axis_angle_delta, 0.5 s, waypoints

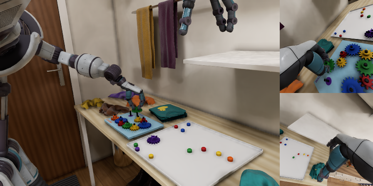R 566 -352 525, 0 0 -100, 100 0 0, 119, tips 21 -14 152, 30 130 154, 6 130 155. L 580 312 95, 3 0 -100, -94 35 -2, 12, tips 22 -42 152, 33 -75 154, 9 -75 154. Camera 165 -845 518, 35 90 -26, 92 -38 -8

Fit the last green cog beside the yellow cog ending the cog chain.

right position: 0.0 0.0 0.0; thumb: 0.0 0.0 0.0; index: 0.0 0.0 0.0
left position: -0.2 -0.2 -1.1; rotation: 0.00 -0.01 -1.00 4.4; gripper: 0.0; thumb: 0.0 -0.9 -0.3; index: -0.1 0.5 -0.1; middle: 0.0 0.4 -0.1
